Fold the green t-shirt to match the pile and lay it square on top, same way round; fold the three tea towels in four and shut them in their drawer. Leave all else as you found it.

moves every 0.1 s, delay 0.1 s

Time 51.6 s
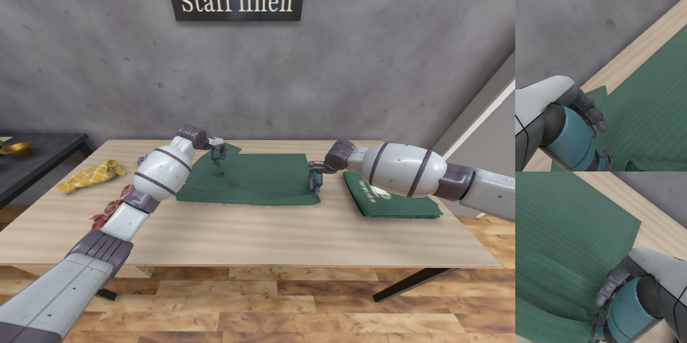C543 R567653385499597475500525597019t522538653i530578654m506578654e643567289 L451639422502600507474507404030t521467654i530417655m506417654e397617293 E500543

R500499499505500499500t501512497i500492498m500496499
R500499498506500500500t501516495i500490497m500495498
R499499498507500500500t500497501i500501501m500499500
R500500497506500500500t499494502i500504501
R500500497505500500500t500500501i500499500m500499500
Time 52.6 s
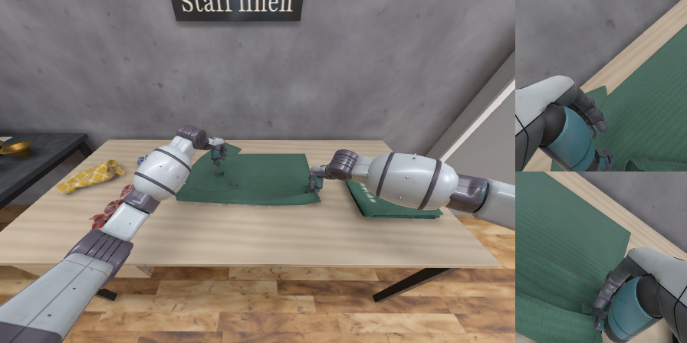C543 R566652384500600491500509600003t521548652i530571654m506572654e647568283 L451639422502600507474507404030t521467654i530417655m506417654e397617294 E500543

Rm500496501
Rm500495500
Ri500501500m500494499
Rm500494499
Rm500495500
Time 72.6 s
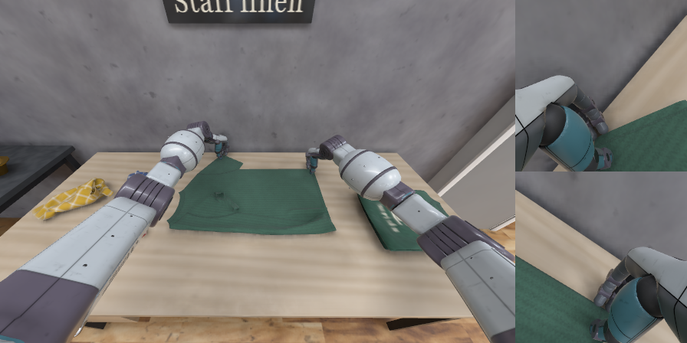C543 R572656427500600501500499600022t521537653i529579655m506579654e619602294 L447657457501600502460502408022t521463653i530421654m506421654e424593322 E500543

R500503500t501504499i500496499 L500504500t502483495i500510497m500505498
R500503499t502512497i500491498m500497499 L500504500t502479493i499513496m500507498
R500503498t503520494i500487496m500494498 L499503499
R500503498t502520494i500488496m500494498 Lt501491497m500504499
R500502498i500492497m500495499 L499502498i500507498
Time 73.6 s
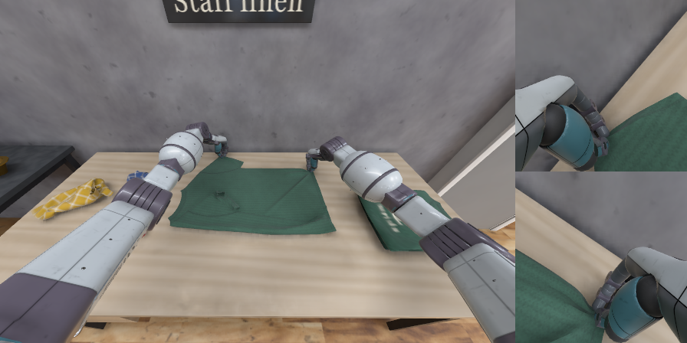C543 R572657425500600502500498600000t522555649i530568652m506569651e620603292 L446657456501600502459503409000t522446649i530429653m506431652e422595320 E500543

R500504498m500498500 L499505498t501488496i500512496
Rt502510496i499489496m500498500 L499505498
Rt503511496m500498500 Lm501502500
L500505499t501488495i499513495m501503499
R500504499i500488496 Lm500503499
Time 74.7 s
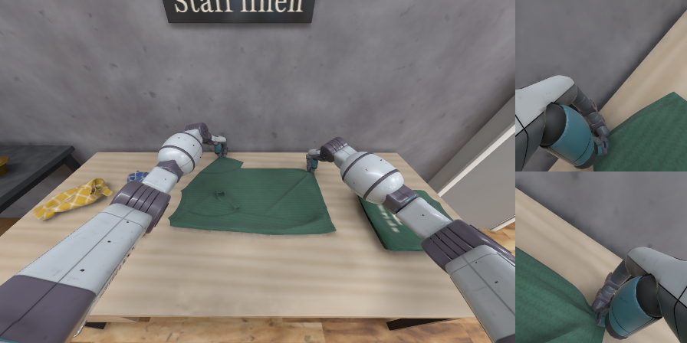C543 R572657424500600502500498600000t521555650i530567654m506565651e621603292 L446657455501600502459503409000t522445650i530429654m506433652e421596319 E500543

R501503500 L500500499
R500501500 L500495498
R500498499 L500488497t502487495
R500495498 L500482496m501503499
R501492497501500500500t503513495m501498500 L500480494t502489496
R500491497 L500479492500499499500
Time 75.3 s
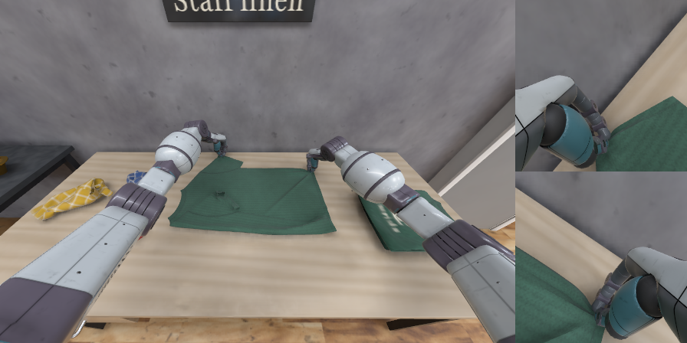C543 R572655423500600502500498600000t521555650i530567654m506565652e622603291 L446651453500600502459502409000t522444649i531433653m506433652e417598317 E500543

R500492496501499500500 L500479491501499499500
R500492496502499500500 L500480490501498499500m500504499
R500493495502500500500t503514495i500486495 L501481488501497499500
R500493495502500500500t501492503i500501501m499503502 L501482488502497499500t502488495
R501496496t501496503i500498501m499499502 L500488492i499511496
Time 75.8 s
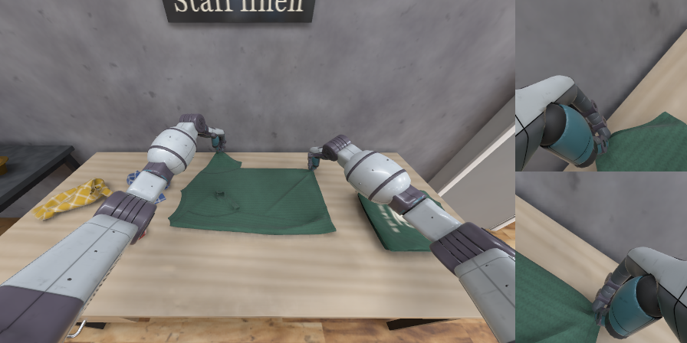C543 R572650421500600505499495600000t521555651i531567654m507565652e625602288 L446640447502600505463505407000t522444650i531432653m506434653e409602311 E500543

R500499498t500498502i499496500
Rt501504499i499495498m500499500
Rt502514495i499489496m501496498
Rt501507498i500494498m500498499
Rt501502500i500496499m500499500
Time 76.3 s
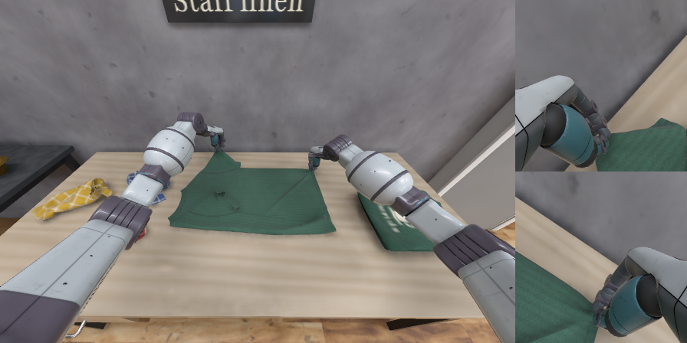C543 R572650420500600506499494600000t520553652i529565655m506564654e625602288 L446638446502600506464506407000t522444650i531432653m506434653e408603311 E500543

Rt501501499i500498499m500501500
R500500501t501496500i500503500m500506501 L500500500
R499500503499500500500t501488500i500513501m500511500
R499501505t501485501i500517502m500514501
R499501505499500500500i500511499
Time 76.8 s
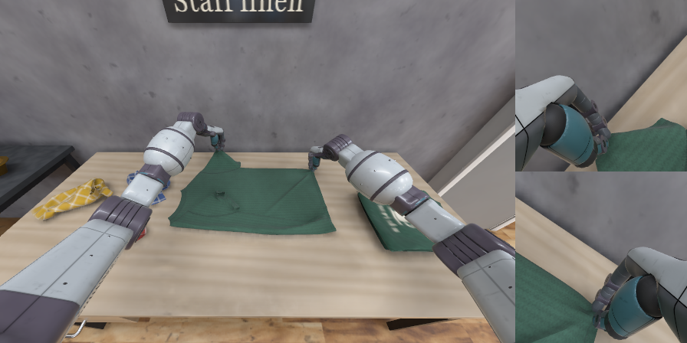C543 R571650421500600505499495600008t521544653i530573655m506572654e624602289 L446638446502600506463506407000t522444650i531432653m506434653e408603311 E500543

R499501505499501500500
R500501505498501500500i500500499m500502500
R500503504
R499504503499500500500
R500506501499500500500
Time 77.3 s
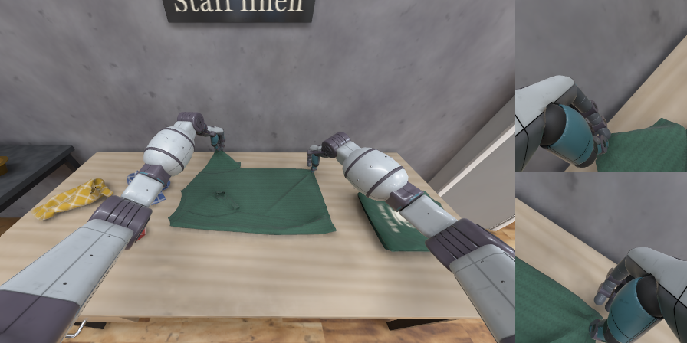C543 R571651424500600503500497600024t521536653i530581655m506580655e622602292 L446638446502600506463506407000t522444650i531432653m506434653e408603311 E500543

R500505500
R500505500
R500505500
hold
R500502500
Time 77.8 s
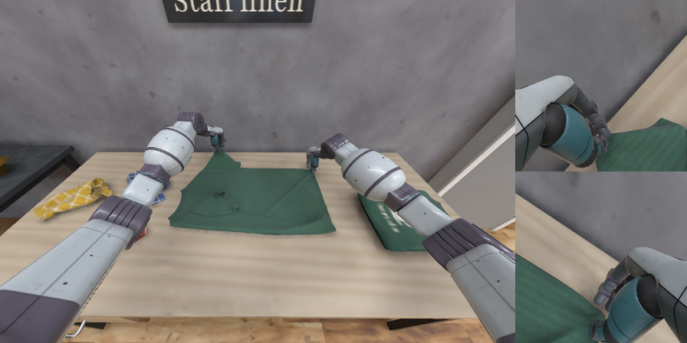C543 R571653424500600502500498600024t521536653i530580655m506580655e621602292 L446638446502600506463506407000t522444650i531432653m506434653e408603311 E500543

hold
hold
hold
R500501500
R500505500
R500508500
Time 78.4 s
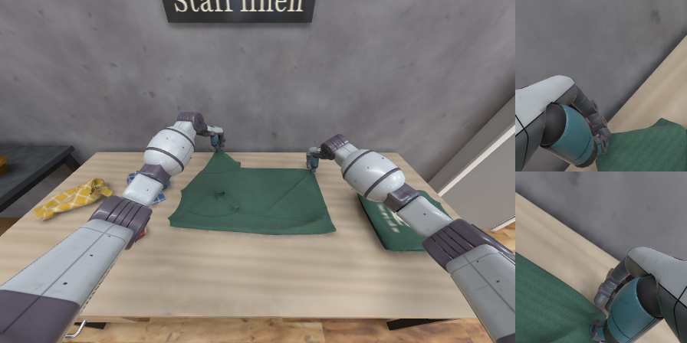C543 R571654424500600502500498600024t521536653i530580655m506580655e621603291 L446638446502600506463506407000t522444650i531432653m506434653e408603311 E500543

R500509500
R500507500
R500506500
R500505500
hold
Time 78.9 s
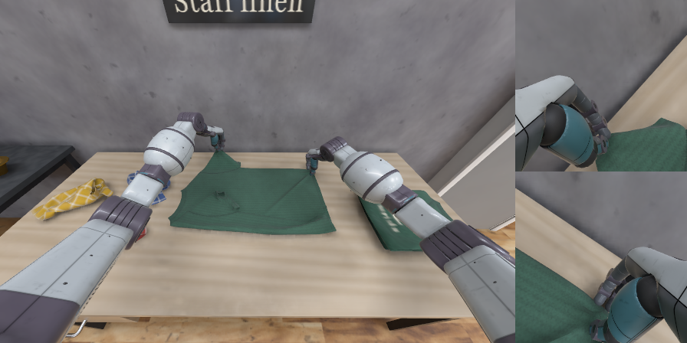C543 R571656424500600502500498600024t521536653i530580655m506580655e620604292 L446638446502600506463506407000t522444650i531432653m506434653e409603311 E500543

R500504500
hold
R500503500
hold
Rt501502500i500497500m500497500
R500503499t501508498i500495499m500497499
R501503498t502519494i500488496m500494497
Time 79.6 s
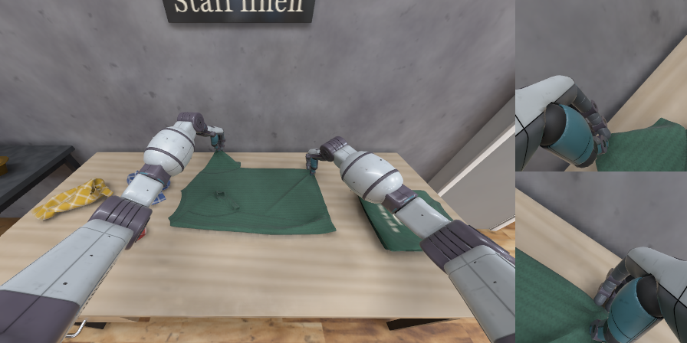C543 R571656424500600502500498600022t521537653i530579655m506579655e621604291 L446638446502600506463506407000t522444650i531432653m506434653e408603311 E500543

R501503498t504531489i499481493m500490496
R500502498t504531487i499480492m500489496
R500501497
R500502497t504526488i500482493m501492497
R500502497t504527487i500480492
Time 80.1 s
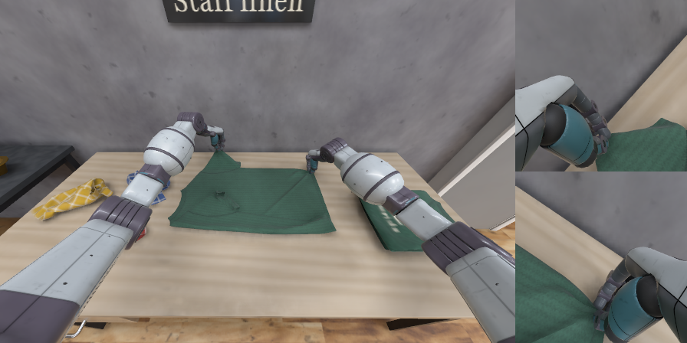C543 R571657422500600502500498600000t522551650i529572652m506571652e621604290 L446638446502600506463506407000t522444650i531432653m506434653e408603311 E500543

R500503497m501492497
R500504497t504528487i501478491m500491497
R501504497i501478491
R500504497
R500504497t503529486i498477490m501491496
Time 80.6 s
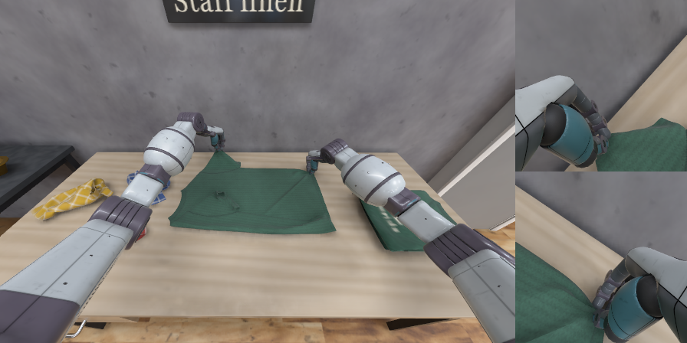C543 R571657421499600503500497600000t523551650i530572653m506570652e622605289 L446638446502600506463506407000t522444650i531432653m506434653e408603311 E500543

hold
hold
Rm500491496
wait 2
R502501498 L500497498501499500500
R502498496500500499500 L500493495
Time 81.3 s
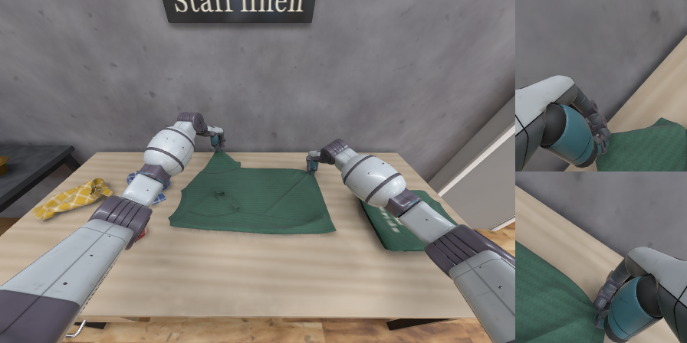C543 R571657421499600503500497600000t522551650i528572653m506570652e623605289 L446637446502600506464507407000t522444650i531432653m506434653e408603310 E500543

R501494495501500499500 L500489492501498499500
R499489495 L501485491502498499500
R500487494502500500500 L501485488502497499500
R500487494 L500485487502497499500
R501489493502500499500 L500485486502497499500
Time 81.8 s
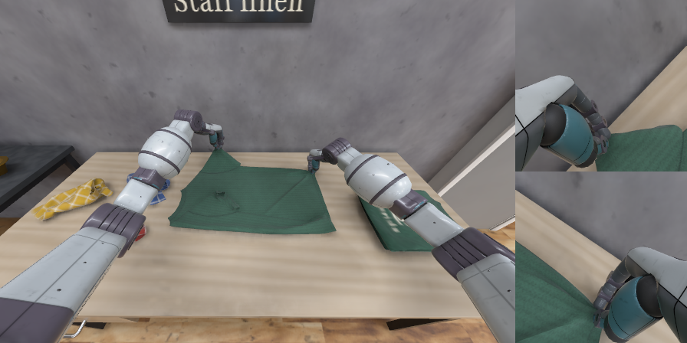C543 R571651418500600505500495600000t522551650i528572653m506570652e626604286 L446630441503599510468511406000t522444650i531432653m506434653e403607306 E500543

R500490493503499499500 L501485486502497499500
R499492492503499500500 L501486485502496500500
R500492493503500500500 L500485485502496500500
R500492493503500500500 L500487484502495499500
R500493492503500500500 L500487484502495499500
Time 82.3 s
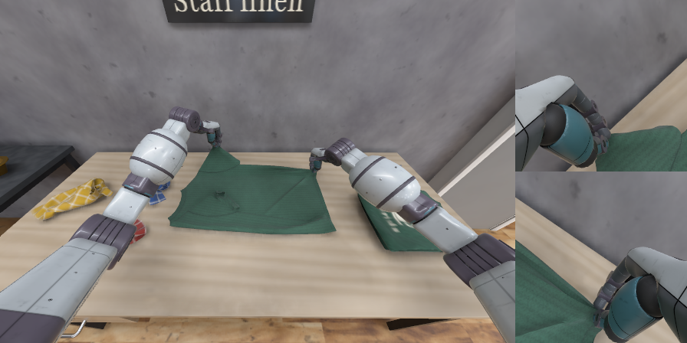C543 R571646414501599511499489599000t522551650i528572653m506570653e630604282 L446622433504599515476515404000t522444650i531432653m506434653e398611300 E500543

R500494492503500500500 L500488483502496499500
R500495492503500500500 L500488483502496500500
R500496492503500500500m500491496 L501489483502495500500
R500496491503500501500 L501490482502495500500
R500496491503500500500 L501490482503495500500
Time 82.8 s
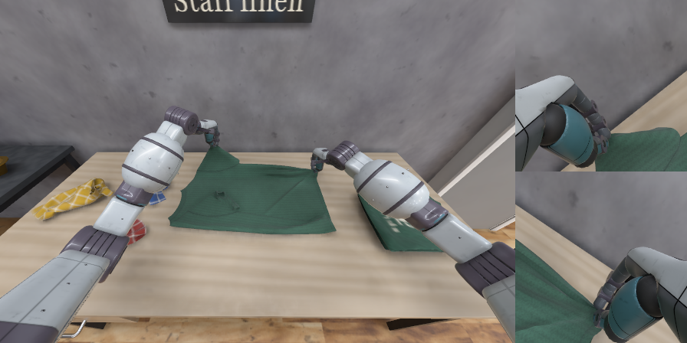C543 R571643410501598517500483598000t522551650i528572653m505570653e634604276 L447615423503598520485520403000t522444650i531432653m506434653e394615294 E500543

R500496492504500500500t504530486i501476490 L501491481503495500500
R500496492504500500500 L500491481503496500500
R500497491504500500500m501490496 L500493481503496500500
R499497492504500500500t504527487m501492497e508499490 L501493480503495499500
R500498492504500500500i493479491 L501494480503495499500
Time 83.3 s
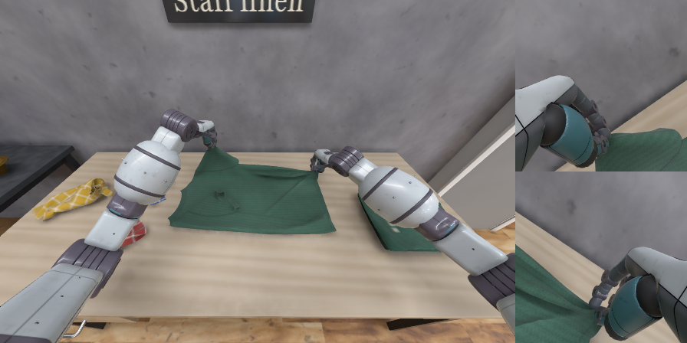C543 R571641406501597525500475597000t522556649i536568653m505567652e637605271 L447611413502596527494527404000t522444650i531432653m506434653e391620287 E500543

R500498492503500500500 L501494482503495500500
R500498493503500500500t505526487i495478490m501491496 L500495484502496501500
R500499495i499476489 L500497488501497500500
R501501497501500500500t506527486 L500499492501498500500
R501501499 L501500496
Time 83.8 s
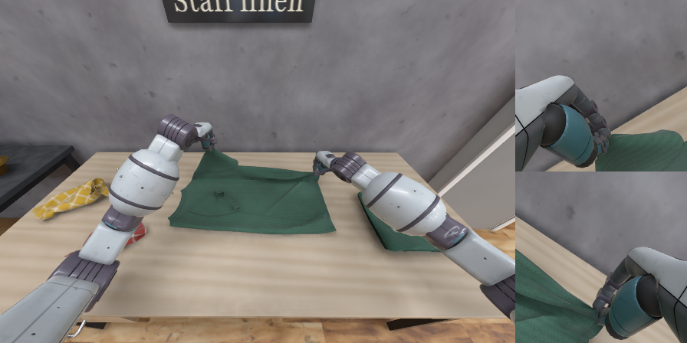C543 R571640403501596530500470596000t520556650i527569654m505567653e639605267 L447608406500595531500531405000t522444650i531432653m506434653e390623282 E500543

L500500499
hold
Rm501490495
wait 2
Rm502490496
hold
Rt507528486
hold
Rm501490495
hold
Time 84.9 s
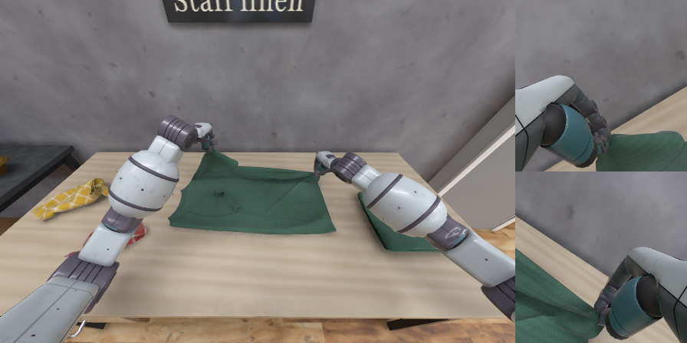C543 R571640403501596530500470596000t519556650i526569654m505567653e639605267 L447608405500595531500531405000t522444650i531432653m506434653e390623282 E500543

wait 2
R500500498502500500500 L500501495501499500500e496500495
R500500496503500500500 L500502489502498500500
R500500493504500500500 L501504483504497500500
R500501491504500500500 L501506480504497500500
R500502490505500500500 L501507478505497501500
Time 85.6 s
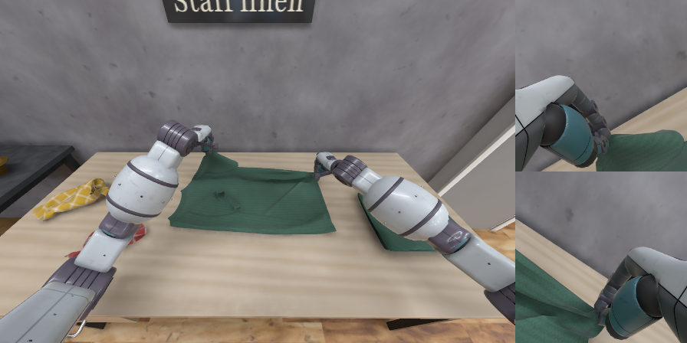C543 R571641401501594534500466594000t519556650i526569654m505567653e641606263 L447610400499594535503535406000t522444650i531432653m506434653e388627276 E500543

R500502490506500500500 L501508477505496501500
R500503490506500501500 L501511477505495500500
R500503491506500501500 L501510478505495500500
R500503491506500500500 L501511478505496501500
R500504491506500500500 L501512478505496501500
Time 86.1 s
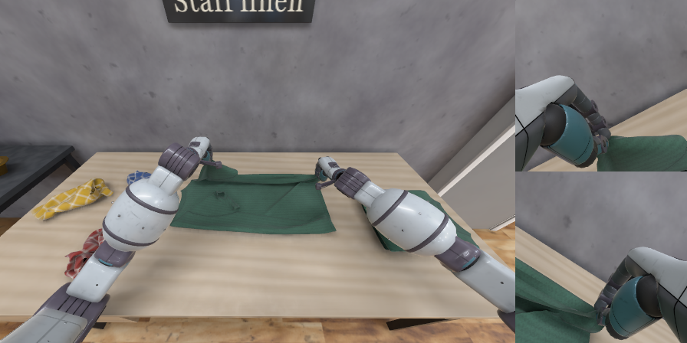C543 R571642396500590543500457590000t519556650i526569654m505567653e642610255 L447614389496590543510544411000t522444650i531432653m506434653e388634262 E500543

R500503491506500500500 L501514479506496501500
R501505491506500500500 L501515480506496501500e501512473
R500506491506500500500 L501516480505495502500e501511473
R500506492506500500500 L501517481505495502500e504512473
R500506493506500500500 L501518482506496501500
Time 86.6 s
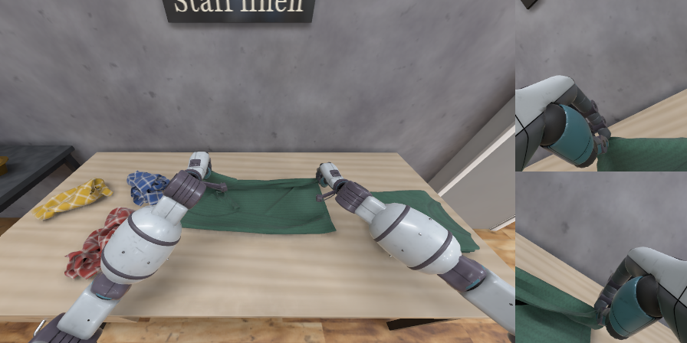C543 R571644392500585553500447585000t519556650i526569654m505567653e642614246 L447622378490585552516553417000t522444650i531432653m506434653e389641247 E500543

R500508492506500500500 L501520483505496501500
R499506493506500500500 L501519484505496502500
R499507493506500500500e495510485 L501519484505496502500
R500508494506500500500 L502521485505496501500
R501508494506500500500 L501522486505496501500e507508473
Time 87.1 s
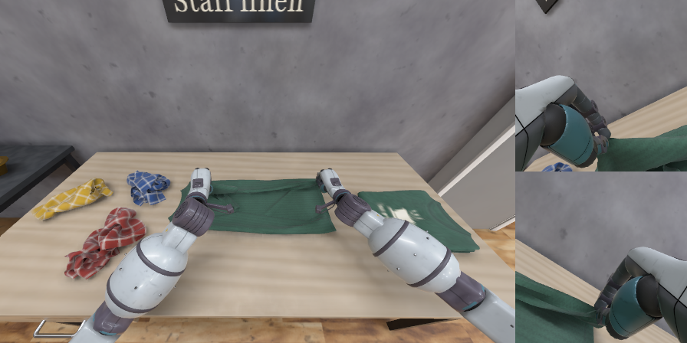C543 R571647388500579562500438579000t519556650i526569654m505567653e640620238 L447631369484579559521561424000t522444650i531432653m506434653e393647231 E500543

R500509494505500500500 L501523487505497502500
R500508495505500500500 L500522488505497502500
R500507496505500500500 L501523490504497502500
R500508496504500500500 L501523492503497501500
R500508497503500500500 L501521494503498501500e506503486
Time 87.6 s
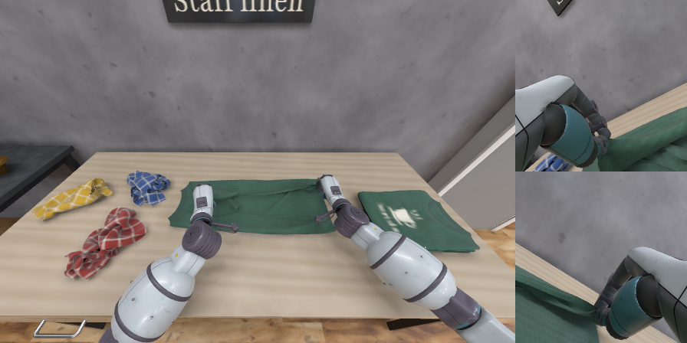C543 R571651385499573568500432573000t519556650i526569654m505567653e635626231 L447643363479573564523568430000t522444650i531432653m506434653e397650218 E500543

R500507498503501500500 L501519495503498501500e503502489
R499506499 L500515497e504501492
R500504499501500500500 L499511498501499501500
R501500500
R500501500501500500500
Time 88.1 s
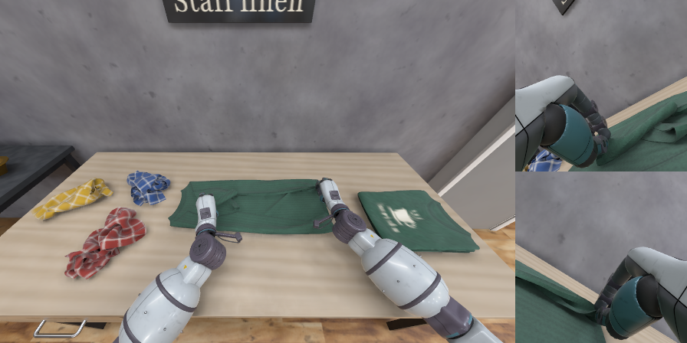C543 R572654385500571570500430571000t519556650i526569654m505567653e632629228 L447651361476571566524571434000t522444650i531432653m506434653e399651214 E500543

hold
hold
hold
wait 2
R500499497
R500498494
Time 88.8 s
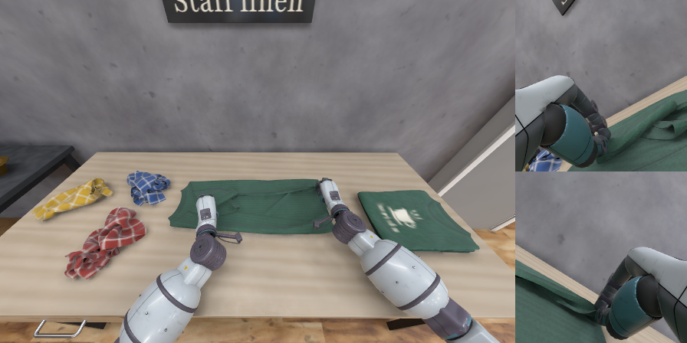C543 R571653385500570571500429570000t519556650i526569654m505567653e631630227 L447651361476571566524571433000t522444650i531432653m506434653e399651214 E500543

R500497492
R501497490
R501497489
R500498488499500500500e508494493
R501499487e508494493
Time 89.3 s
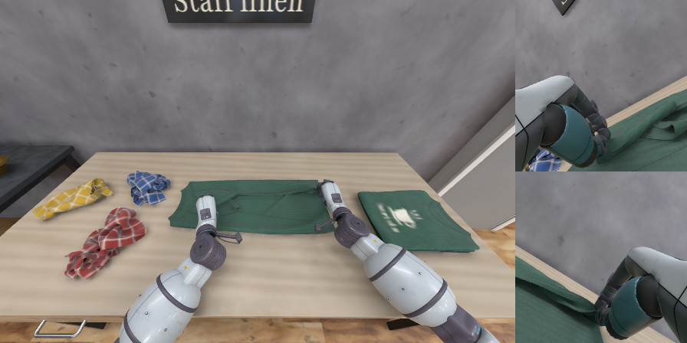C543 R572652379500571571500429571000t519556650i526569654m505567653e634628223 L447651361476571566524571433000t522444650i531432653m506434653e399651214 E500543

R501500487e505496490
R501502487
R501501488
R501502488
R501503490
